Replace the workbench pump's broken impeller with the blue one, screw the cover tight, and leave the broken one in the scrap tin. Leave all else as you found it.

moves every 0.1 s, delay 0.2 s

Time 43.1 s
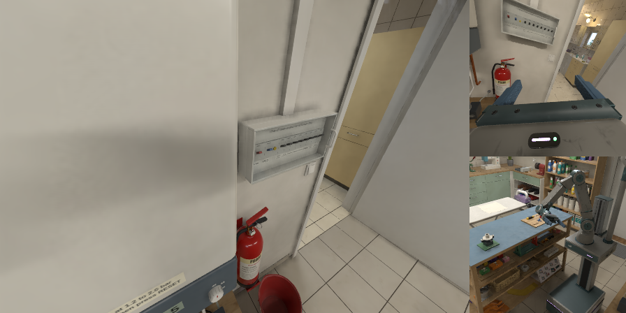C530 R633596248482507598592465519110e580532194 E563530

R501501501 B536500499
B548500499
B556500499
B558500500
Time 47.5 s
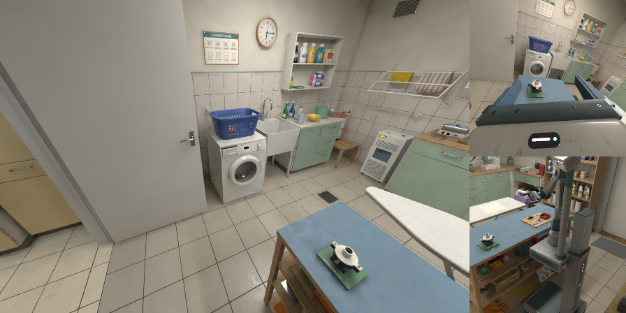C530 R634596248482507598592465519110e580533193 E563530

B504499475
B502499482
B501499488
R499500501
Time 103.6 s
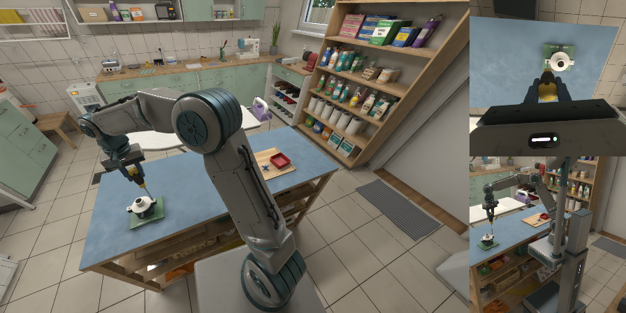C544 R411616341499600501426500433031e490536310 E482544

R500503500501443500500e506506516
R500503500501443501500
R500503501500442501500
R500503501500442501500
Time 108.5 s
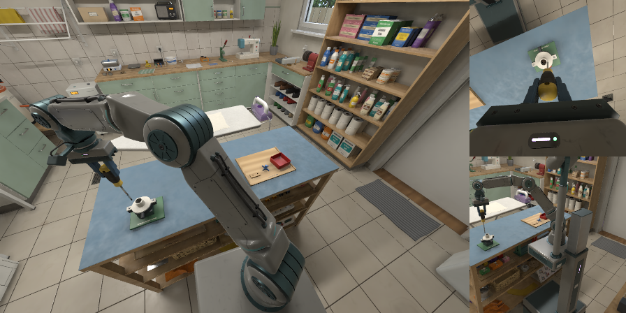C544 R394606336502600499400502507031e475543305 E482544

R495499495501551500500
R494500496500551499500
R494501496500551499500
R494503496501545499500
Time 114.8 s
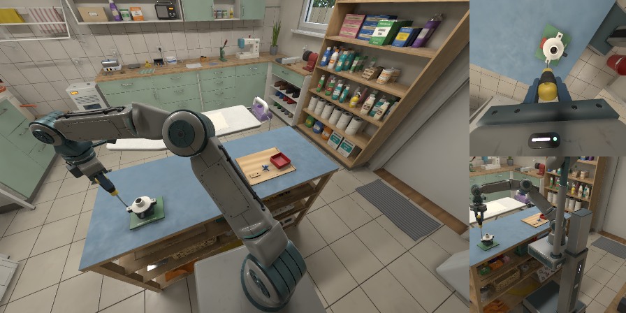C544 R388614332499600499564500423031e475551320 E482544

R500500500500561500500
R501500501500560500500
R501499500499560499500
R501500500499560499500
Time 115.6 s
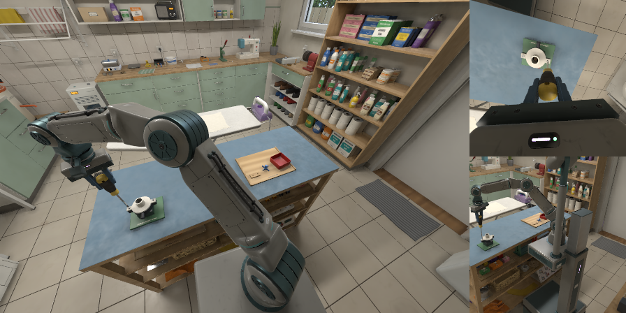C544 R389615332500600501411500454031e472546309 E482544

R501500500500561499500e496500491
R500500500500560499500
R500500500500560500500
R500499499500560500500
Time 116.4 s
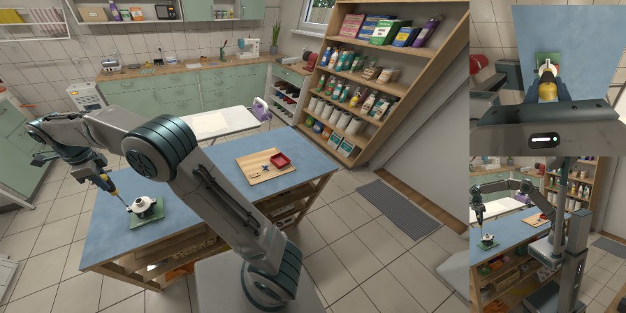C544 R389615332502600500474501597031e468545300 E482544

R501504500500502500500
R500503500
hold
hold
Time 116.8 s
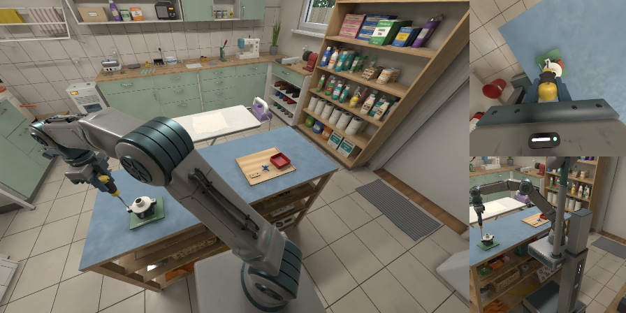C544 R389616332502600499496501600031e468545299 E482544

R500501500
hold
R500502500
R500504500
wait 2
R500504500500475500500
R500503500500450500500
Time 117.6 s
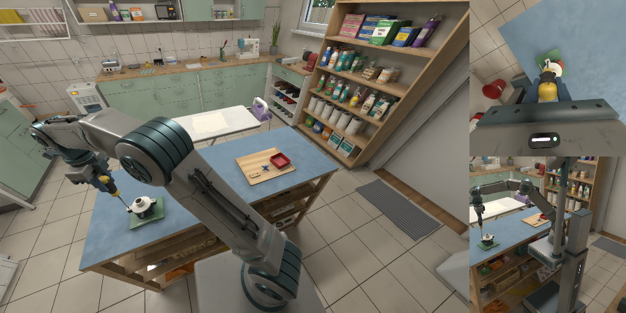C544 R389616332502600500496501600031e468545299 E482544

R500503501500440500500e506501514
R500504501500439500500
R501504502499439500500
R500504501500439500500
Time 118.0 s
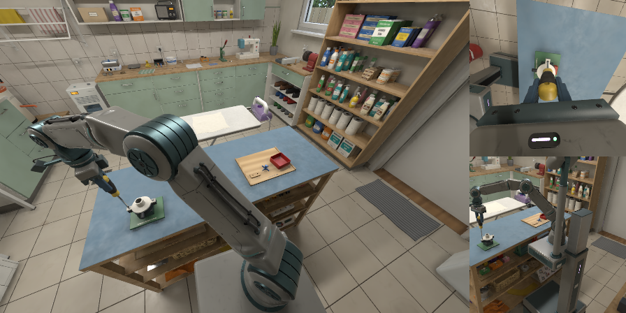C544 R389616332501600501426500567031e470546303 E482544

R500504501500438500500
R500504501500438500500
R500504501500439500500
R500504501500439500500
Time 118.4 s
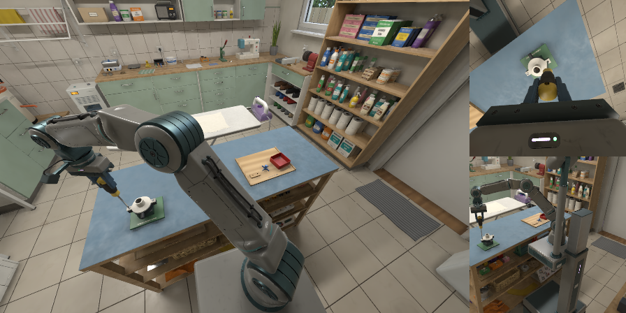C544 R389616332500600501401500483031e472546308 E482544

R500504501500439500500
R500504501500438501500e505506517
R500504500500438501500e505508518
R500504500500439501500e503508517
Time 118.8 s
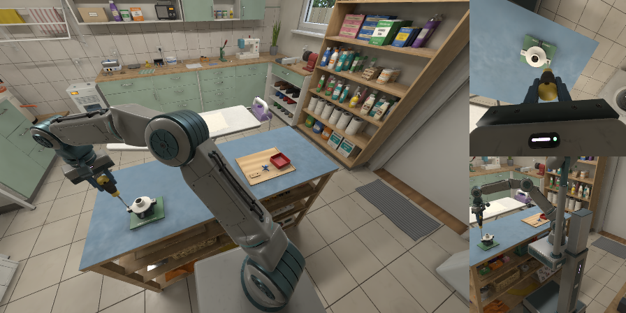C544 R388616332499600501451500413031e474548314 E482544

R499504500500439500500
R499504500500439500500
R500504501500439501500
R501504501500438501500
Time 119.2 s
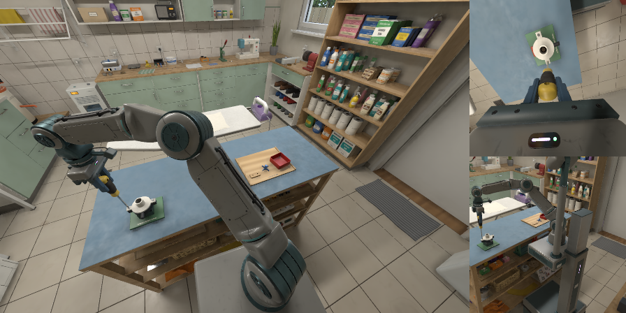C544 R388616332499600500537500407031e475551319 E482544

R500504501500438501500
R500504501500439501500e501513517
R500504501500439501500
R501503501499443501500
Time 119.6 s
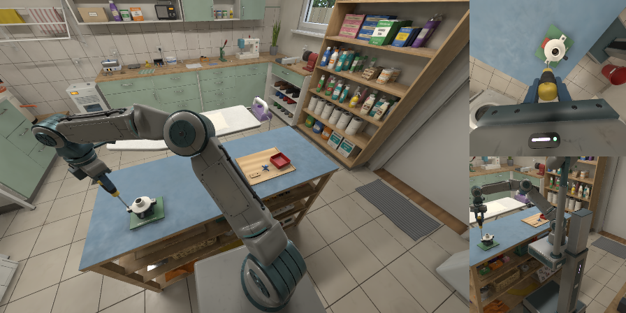C544 R388616332500600499596500472031e476555325 E482544

R500497501500463500500
R500492501500490500500
R500492500500522500500
R501496500500547500500
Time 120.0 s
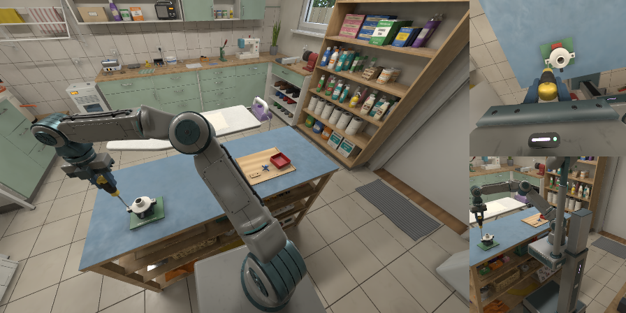C544 R389614332500600498598500519031e476557328 E482544

R500499499500558499500
R500500499499560499500e500492490
R499500500500560499500
R500500501500560499500
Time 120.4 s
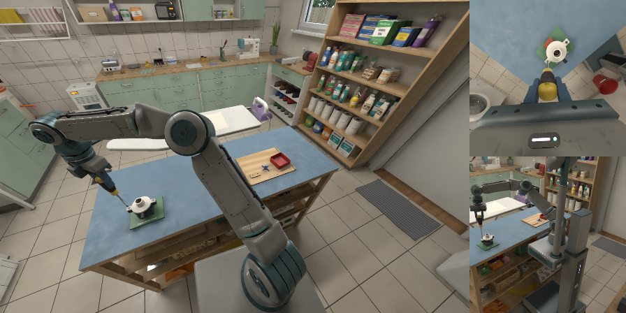C544 R388614332499600498586500448031e476553323 E482544

R500499500500560500500
R501500500500560500500
R501499501500560499500
R500500500499560499500e497495489
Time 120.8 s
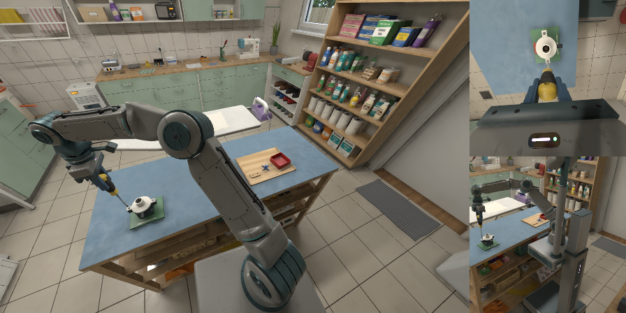C544 R388614332498600500514500401031e475549317 E482544

R500500500500561499500
R501500501500561499500
R500499500500560500500
R500500499500560500500
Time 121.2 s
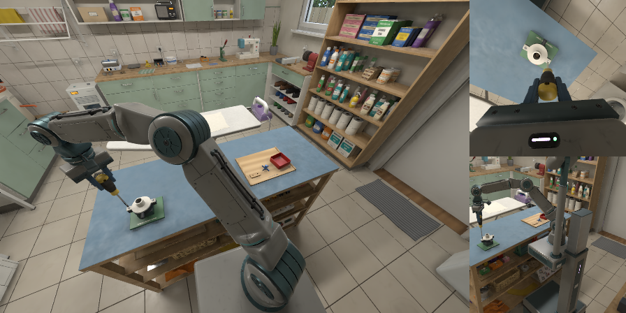C544 R389614332500600501431500428031e473547312 E482544

R501500500500560500500
R501500500500560499500e496498491
R501499500500560499500
R501500500500561500500
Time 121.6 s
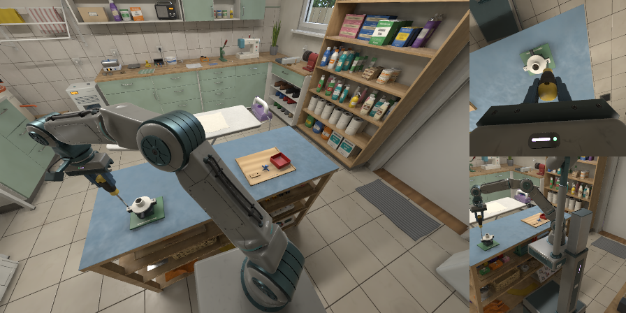C544 R389615332501600501402501519031e472546307 E482544

R500500499500561500500
R500500499500560499500
R500501500500560499500
R500502500500556500500
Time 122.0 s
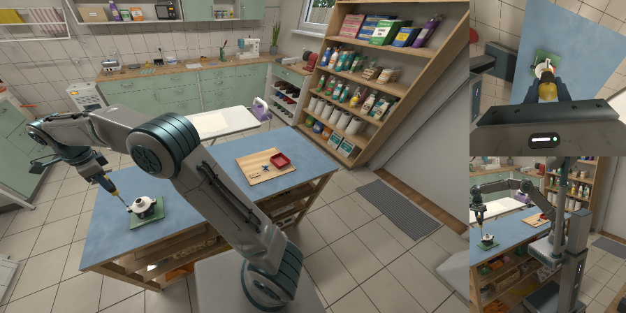C544 R389615332502600500445501583031e469545302 E482544

R500503500500535500500
R501505500500513500500
R501505500
R500504500
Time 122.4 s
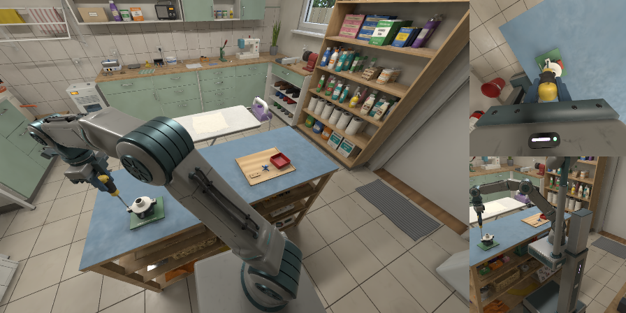C544 R389616332502600499495501600031e468545299 E482544

R500504500
hold
hold
R500504500500475500500
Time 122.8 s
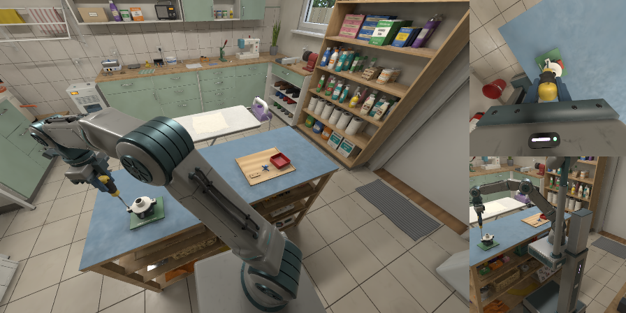C544 R389616332501600500496501600031e468545299 E482544

R500504500500450500500e504502512
R500503501500440500500
R500503501500439500500
R500504501500438500500
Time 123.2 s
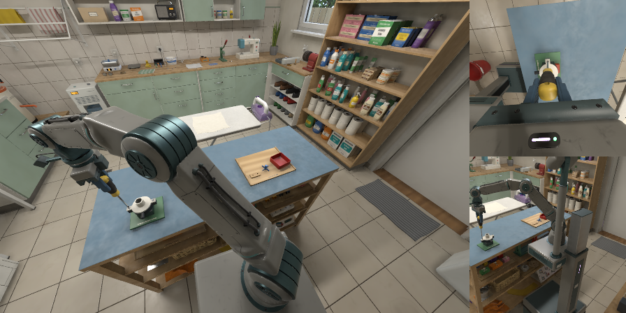C544 R389616332501600501442500582031e469545303 E482544

R500504501500438500500
R500504501500439500500
R500504501500439500500
R500504501500438500500
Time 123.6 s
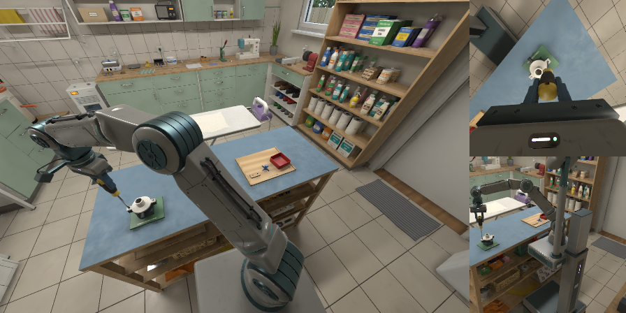C544 R389616332500600501400500506031e471546307 E482544

R500504501500438500500e505505517
R500504501500439500500
R500504501500439500500
R499504501500439500500
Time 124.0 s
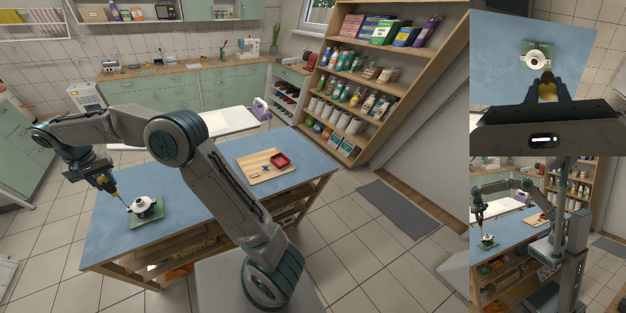C544 R388616332499600501433500426031e474547313 E482544

R499504500500438500500
R500504500500438501500
R500504500500439501500
R500504501500439501500e503511518
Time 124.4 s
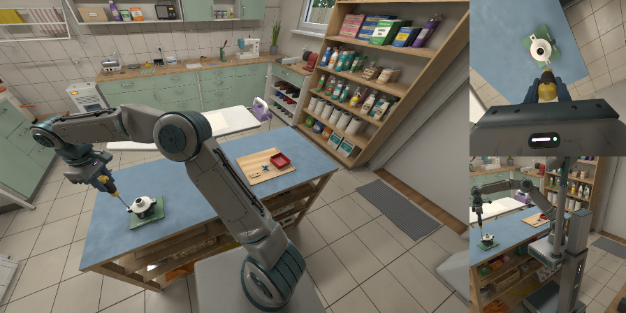C544 R388616332499600500516500401031e475550318 E482544

R500504501500438501500
R500504501499438501500
R500504500500439501500
R500504500500439501500
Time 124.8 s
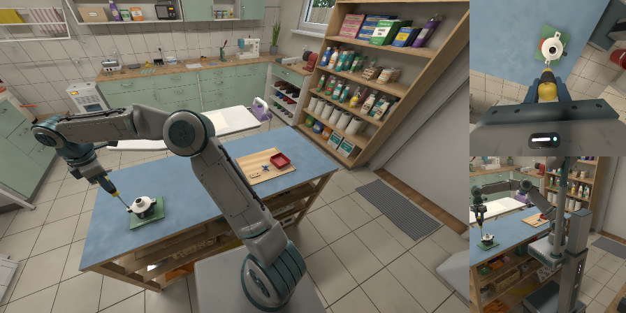C544 R388616332499600499587500451031e475554324 E482544

R501503501500442501500
R500497501499463500500
R500492501499490500500
R500492500500522500500e501497497
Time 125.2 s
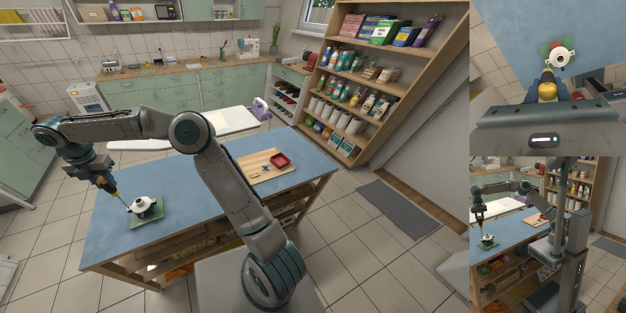C544 R389616332500600498597500524031e476557328 E482544

R501496500500547500500e501492493
R500499500500558499500e500490490
R499499500500560499500
R500499499500560499500
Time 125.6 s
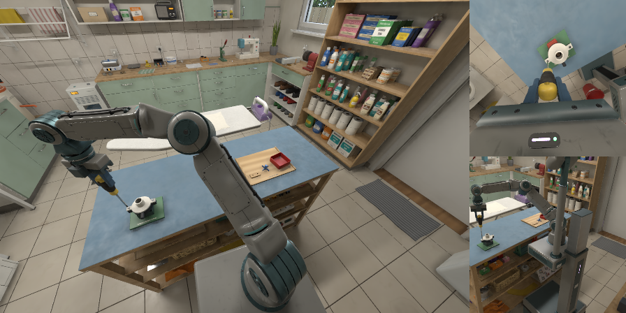C544 R389614332499600498595500469031e476555325 E482544

R500499500500560499500
R500500501500560499500
R500500501500560500500
R501499500500560500500e499493489
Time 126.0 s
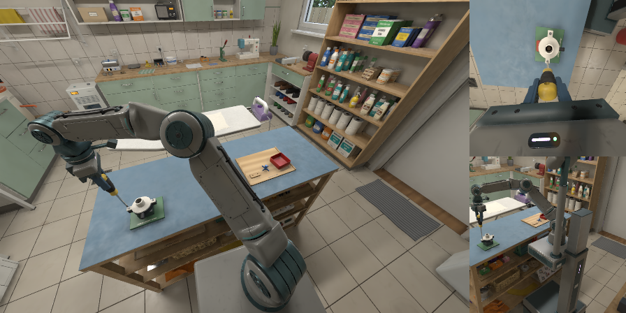C544 R388614332499600499535500406031e475550319 E482544

R501499500500561499500
R500500501500561499500
R500500500500560500500
R501500500500560500500
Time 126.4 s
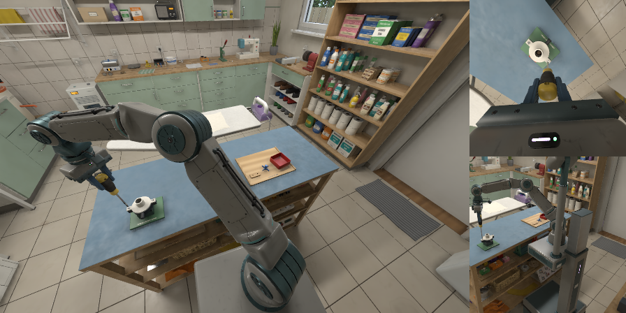C544 R389614332499600501449500414031e474548314 E482544

R501500500499560500500
R500500500499560499500
R501499500500560499500
R501499500500561499500
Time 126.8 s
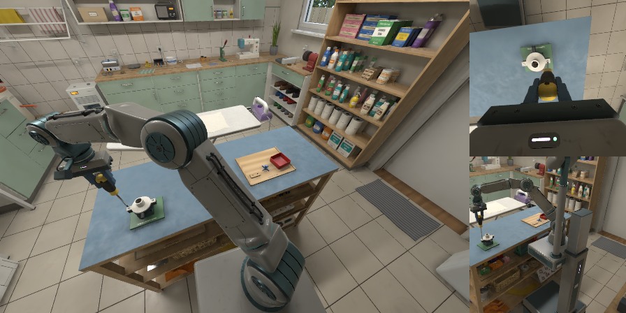C544 R389614332500600501401500486031e472546308 E482544

R501500500500561500500e497499492
R500501500500560500500
R500501499500560499500
R500500499500560499500
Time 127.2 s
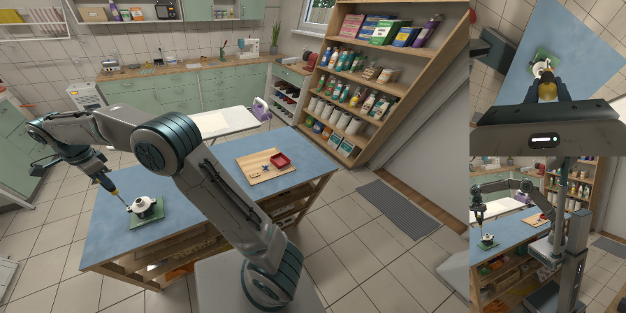C544 R389614332501600500428501569031e470545304 E482544

R500501499500556500500
R500503500500536500500
R501505500
R501506500
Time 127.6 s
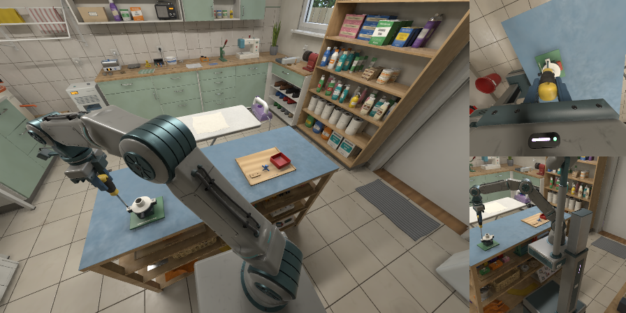C544 R389615332501600499494501600031e468545300 E482544

R501504500500500500500
R500504500
hold
hold
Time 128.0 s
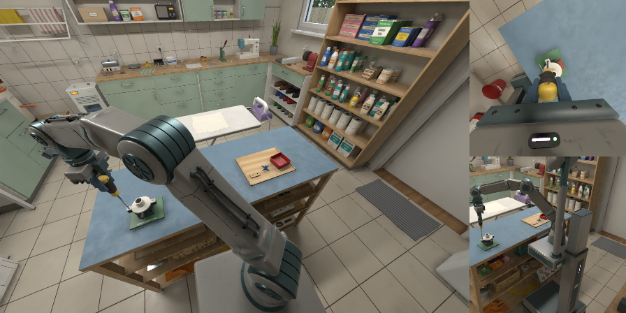C544 R389616332501600500496500600031e468545300 E482544

hold
R500503500500475500500
R500504500500450500500
R500504501500440500500
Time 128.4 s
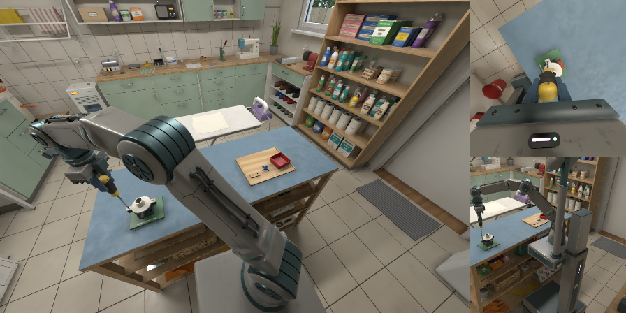C544 R389616332501600500483500598031e468545300 E482544

R500504501500439500500e505502515
R500505501500438500500
R500505502499438500500
R500505501499439500500
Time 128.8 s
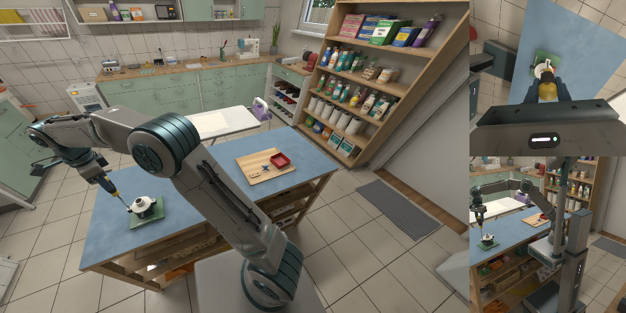C544 R389616332501600501413500549031e471546305 E482544

R500505501500439500500
R500505500500438500500
R500505501500438500500
R499505501500438500500
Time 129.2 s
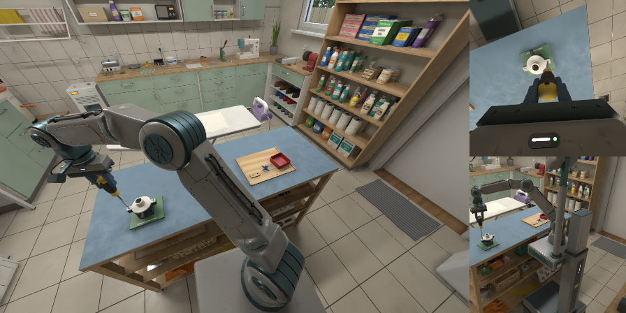C544 R388616332500600501407500462031e472547310 E482544

R500505501500439501500
R500505500500439501500e505507517
R499504500500438501500e504509518
R499504500500438500500e502509517
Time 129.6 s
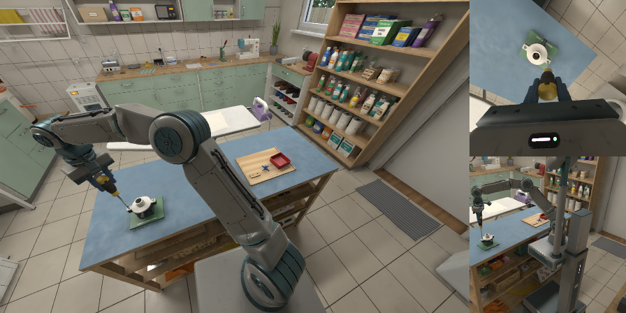C544 R388616332499600501471500404031e474548316 E482544

R499504500500439501500e502509516
R500504500500439501500
R500504501500438501500
R500504501500438501500
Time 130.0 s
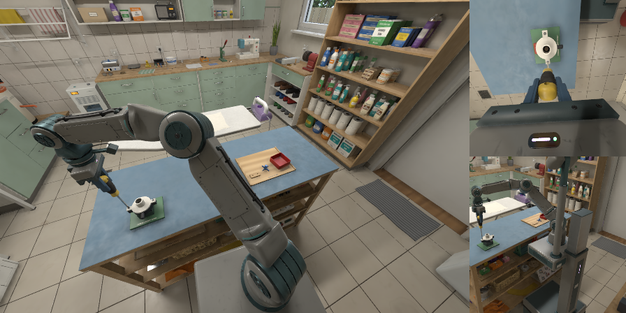C544 R388616332499600500557500418031e475552322 E482544

R500504501499439501500
R500504501500439501500
R501503500500442501500e501513515
R500498501500463501500
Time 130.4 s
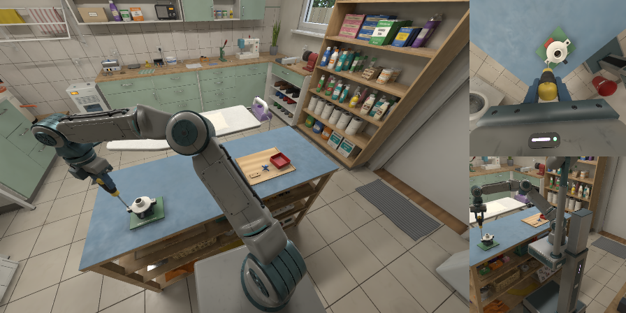C544 R388616332500600499600500493031e476556326 E482544

R500492501499490500500
R500492500499522500500
R500496499500546500500
R500499500500558499500
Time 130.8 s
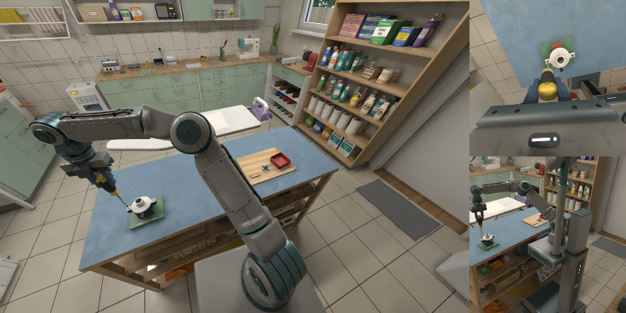C544 R389614332500600498599500511031e476557328 E482544

R500499500500560499500
R500500500500560499500
R500500500500560499500e499492489
R500499500500560499500
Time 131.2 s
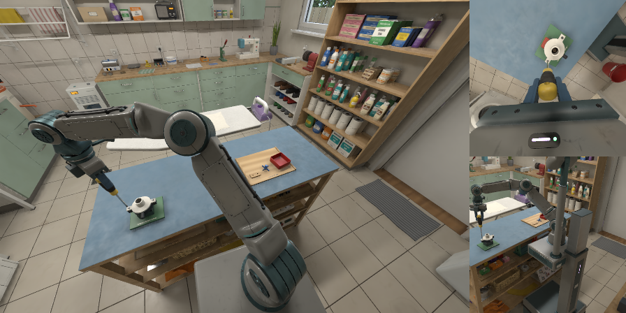C544 R388614332499600499572500431031e476552322 E482544

R500500501500560499500
R500499500500560500500
R500500500500561500500
R501500501500561499500
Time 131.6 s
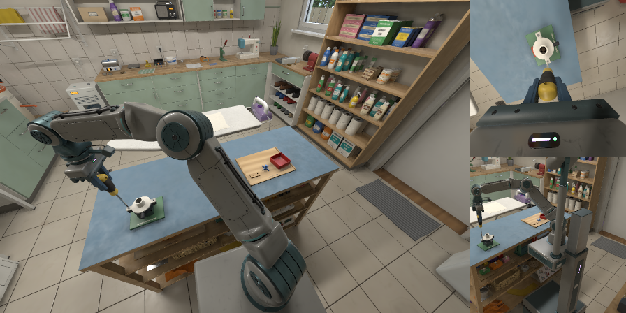C544 R388614332499600500491500400031e475549317 E482544

R501500501499560499500e496497490
R500499500500560500500
R501499500500560500500
R501500499500560499500
